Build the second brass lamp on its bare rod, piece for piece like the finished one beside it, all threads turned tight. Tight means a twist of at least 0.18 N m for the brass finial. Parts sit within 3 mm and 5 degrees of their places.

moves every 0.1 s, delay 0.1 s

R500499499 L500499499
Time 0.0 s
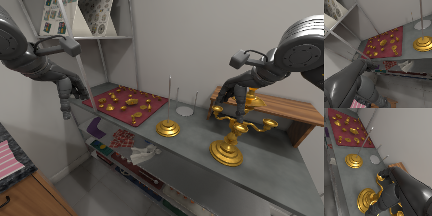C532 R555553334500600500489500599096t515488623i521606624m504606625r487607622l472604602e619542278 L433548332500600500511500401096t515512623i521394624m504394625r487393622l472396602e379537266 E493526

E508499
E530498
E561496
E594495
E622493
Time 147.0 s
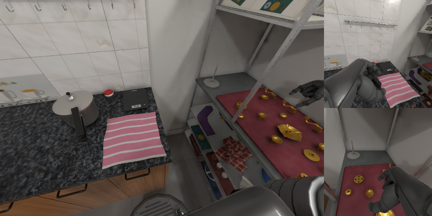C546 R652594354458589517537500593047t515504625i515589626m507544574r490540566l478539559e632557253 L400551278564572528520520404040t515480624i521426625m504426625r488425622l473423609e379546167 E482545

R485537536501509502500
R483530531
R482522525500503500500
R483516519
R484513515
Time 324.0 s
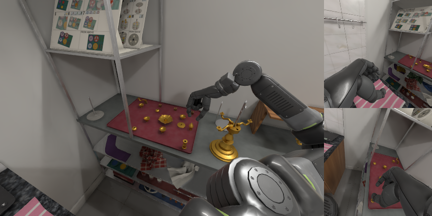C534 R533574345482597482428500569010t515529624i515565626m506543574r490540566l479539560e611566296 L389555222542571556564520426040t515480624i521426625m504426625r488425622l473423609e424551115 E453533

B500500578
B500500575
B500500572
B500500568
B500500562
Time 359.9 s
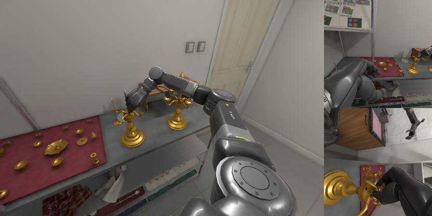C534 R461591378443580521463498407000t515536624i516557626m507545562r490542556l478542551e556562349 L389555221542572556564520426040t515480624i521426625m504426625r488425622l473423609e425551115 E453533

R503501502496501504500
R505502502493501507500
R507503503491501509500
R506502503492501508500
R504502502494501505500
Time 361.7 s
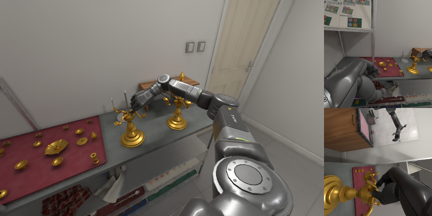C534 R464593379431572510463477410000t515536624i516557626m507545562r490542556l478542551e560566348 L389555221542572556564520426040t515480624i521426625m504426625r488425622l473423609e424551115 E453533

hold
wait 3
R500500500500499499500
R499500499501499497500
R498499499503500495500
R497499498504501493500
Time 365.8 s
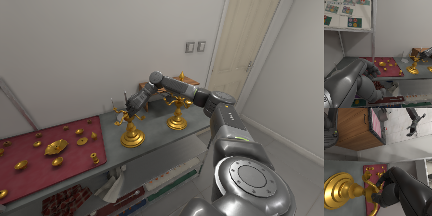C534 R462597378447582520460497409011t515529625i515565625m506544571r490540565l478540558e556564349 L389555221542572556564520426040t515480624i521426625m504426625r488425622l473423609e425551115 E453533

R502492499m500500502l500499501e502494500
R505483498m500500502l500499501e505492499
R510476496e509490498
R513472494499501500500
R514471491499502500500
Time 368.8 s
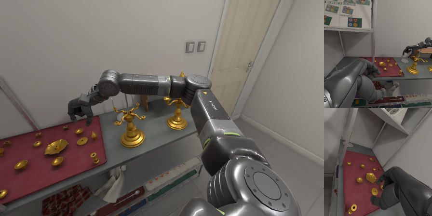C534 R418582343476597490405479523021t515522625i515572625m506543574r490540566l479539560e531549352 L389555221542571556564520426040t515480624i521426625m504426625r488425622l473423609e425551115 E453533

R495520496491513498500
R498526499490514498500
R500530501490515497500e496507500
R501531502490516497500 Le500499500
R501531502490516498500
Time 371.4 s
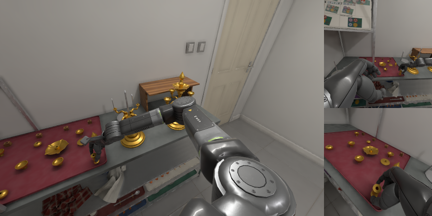C534 R418634340474592471426500568021t515522625i515572625m506543574r490540566l479539560e525571351 L389556222543571556564520426040t515480624i521426625m504426625r488425622l473423609e425551115 E453533

Rt500504500i499497500
Rt500506500i499495500
Rt500506500i500495500
Rt500505500i500494500
Rt500505500i500494500
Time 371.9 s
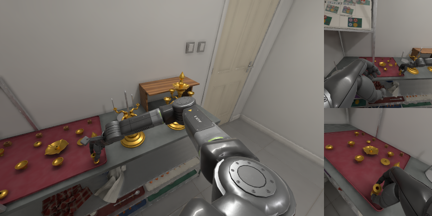C534 R418634340473592471426500568012t515528625i515567626m506543574r490540566l479539560e525571351 L389556222543571556564520426040t515480624i521426625m504426625r488425622l473423609e425551115 E453533

Rt500505500i500494500
Rt500505500i501494500
Rt500501499i500497499
Rt501506498i501493498m500500499r500500499l500500499
Rt501512496i502488496m500500497r500500497l501500497
Rt501515495i502486495
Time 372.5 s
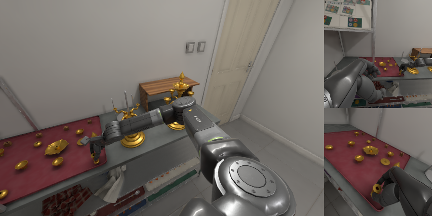C534 R418634340474592471426500568007t515531624i515562626m506544574r490540565l478539559e525571351 L389556222543571556564520426040t515480624i521426625m504426625r488425622l473423609e425551115 E453533

Rm500500497r500500497l501501497
Rt502514496m500500497r500500497l501500497
Rt502512497i502489497m500500497l500500498
Rt501507498i501493498m500500497r500500497l500500498
Rt501506499i501494499m500500497l500501498
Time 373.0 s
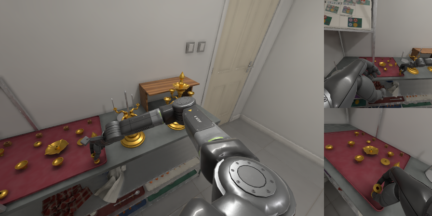C534 R418634340473592471426500568005t515532624i516561625m506544569r490540561l479539555e525571351 L389556222543571556564520426040t515480624i521426625m504426625r488425622l473423609e425551115 E453533

Rm500500497r500501498
Rl500501499
R501500502i501493498r500501499
hold
Rm500501499r499501499
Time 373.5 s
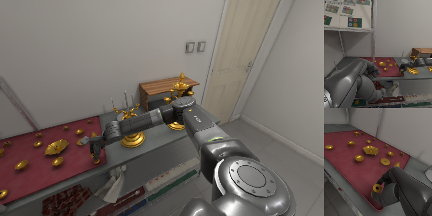C534 R418634341473592471426500568006t515531624i516562626m506544565r490541558l479541553e525571351 L389556222543571556564520426040t515480624i521426625m504426625r488425622l473423609e425551115 E453533

Rt500508498
Ri501493498l500501499
R501496501t500509497i501492497m500500499r500501499
R501491501
R500484500m500500499r500501499l500500499
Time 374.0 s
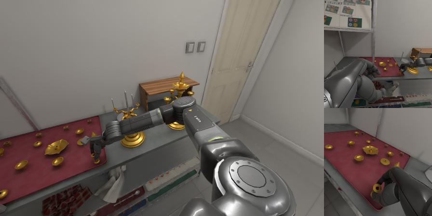C534 R418633341474592471426500568006t515532624i516562625m506545564r490542557l478542552e525571351 L389556222543571556564520426040t515480624i521426625m504426625r488425622l473423609e425551115 E453533

R500477500500501500500t501509498i501491498m500500499
R500468500500502500500
R501460500500502500500t502511497i502489496e501481502
R501459500500502500500t502512497i502487496r500500499e502479502
R501467501500502500500t502514496i502486495e501483501
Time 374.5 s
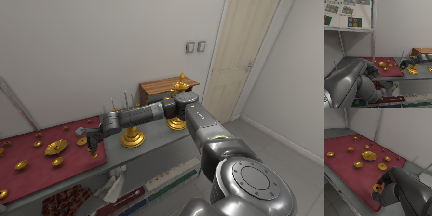C534 R418617340473592472428500570006t515532624i516561625m507545563r490543556l478542551e527562352 L389556222543571556564520426040t515480624i521426625m504426625r488425622l473423609e425551115 E453533

R501474501500502500500e500488500
R500475501500502500500e499488500
R500470501500502500500e499485500
R501460500500503500500e501483500
R502450501500504500500e500478499
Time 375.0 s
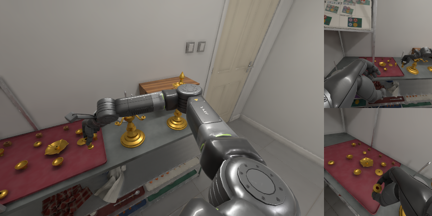C534 R418602341472592474431499573005t515533624i515561625m507545563r490543556l478542551e527555352 L389556221543571556564520426040t515480624i521426625m504426625r488425622l473423609e425551115 E453533

R503448503500504500500e501477499
R505449505500504500500e503478498
R508451509500504500500e506479498
R510460511500503500500e507483498
R509472510500502500500e506487498
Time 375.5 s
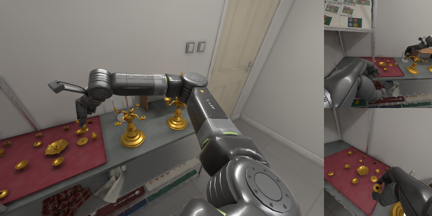C534 R420576343469592476437499578005t515533624i515561625m507545563r490543556l478542551e529544351 L389556222543571556564520426040t515480624i521426625m504426625r488425622l473423609e425551115 E453533

R508479509500502500500
R509479510
R513475515500502500500
R520470522500504500500
R526469528500504500500
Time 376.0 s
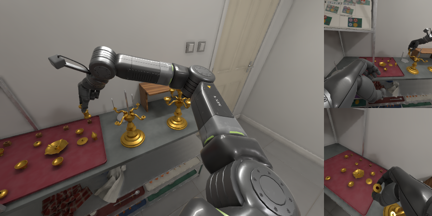C534 R426563349468592478440499580005t516533624i515561625m507545563r490543556l478542551e534540350 L389555221543571556564520426040t515480624i521426625m504426625r488425622l473423609e425551115 E453533

R530472532501504500500
R532476535501504500500
R533477536500504501500e525496497
R532483535500504500500
R528489531500503500500
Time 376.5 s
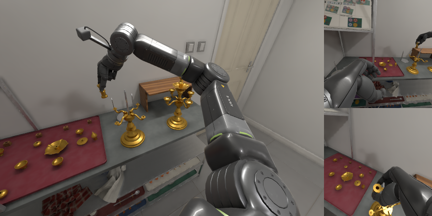C534 R442549367466592481446498584005t515533624i515561625m507545563r490543556l478542551e545538349 L389555221543571556564520426040t515480624i521426625m504426625r488425622l473423609e425551115 E453533

R525496528500503500500
R523501525500503500500
R519504521501502500500
R514504516501502500500
R508502510
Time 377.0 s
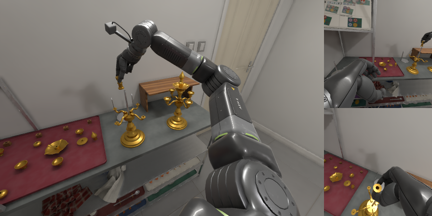C534 R454549379465592483450497587005t515533624i515561625m507545563r490543556l478542551e552541349 L389555221542572556564520426040t515480624i521426625m504426625r488425622l473423609e424551115 E453533

hold
hold
hold
R500500500
hold
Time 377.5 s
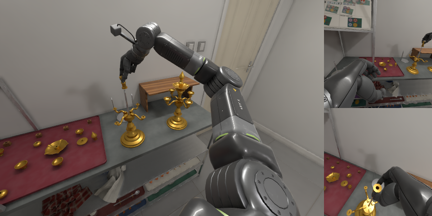C534 R456549381465592483451497587005t516533624i515561625m507545563r490543556l478542551e553541349 L389555221542572556564520426040t515480624i521426625m504426625r488425622l473423609e425551115 E453533

hold
R500500500499500501500
R501501500499500502500
R501502500499500503500
R501504500499500503500
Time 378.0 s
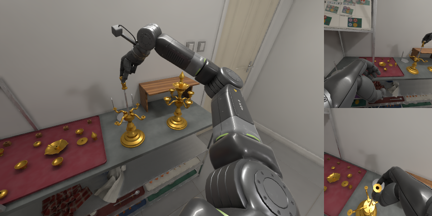C534 R456550381463591482451497587005t516533624i515561625m507545563r490543556l478542551e554543348 L389555221542572556564520426040t515480624i521426625m504426625r488425622l473423609e425551115 E453533

R500505500499500502500
R500506500
R500506500
hold
hold
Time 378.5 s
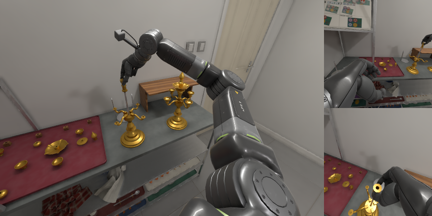C534 R456553381461590482451497587005t515533624i515561625m507545563r490543556l478542551e556544348 L389555221542572556564520426040t515480624i521426625m504426625r488425622l473423609e424551115 E453533

hold
R500505500
R500513500
R500524501
R500533501e508509499
R500539501e511510498
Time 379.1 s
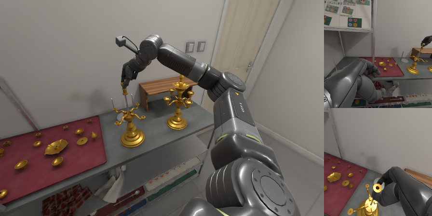C534 R456560381461590482451497587005t516533624i515561625m507545563r490543556l478542551e559547348 L389555221542572556564520426040t515480624i521426625m504426625r488425622l473423609e425551115 E453533

R500541500
R500542500
R500540500t500513496
R500533500
R500524500
